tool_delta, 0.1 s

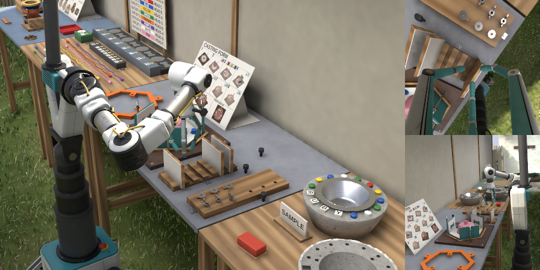R -70 994 1749, 0 100 0, -86 0 -52, 45, tips 0 -29 199, 25 14 199, -25 14 200. Base. Camera 1138, 0 47 88, 100 1 0

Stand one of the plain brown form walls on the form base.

R494499498500500500501t500500500i500500500m501500500 B482536500
